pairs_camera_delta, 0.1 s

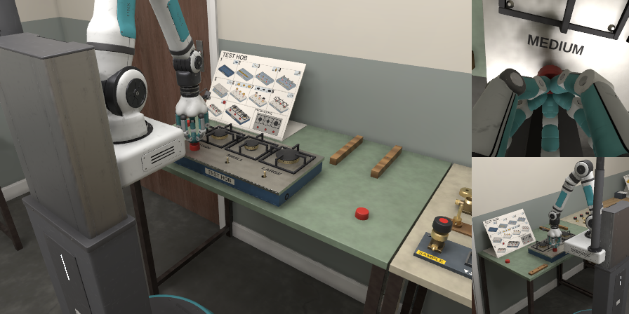R -137 -62 1249, 3 89 46, 14 46 -88, 6, tips 0 -12 145, 11 -4 144, 7 9 145, -6 9 145, -11 -4 144. Base. Camera 632, -3 -88 -47

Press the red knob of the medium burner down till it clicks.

position x=+0 y=+5 z=+1 grip=-4 thumb thumb_x=+0 thumb_y=-1 thumb_z=+0 index index_x=-1 index_y=+0 index_z=+0 middle middle_x=-1 middle_y=-1 middle_z=+0 ring ring_x=+1 ring_y=-1 ring_z=+0 little little_x=+0 little_y=+0 little_z=+1 | base forward=+0 left=+0 turn_left=+0.0
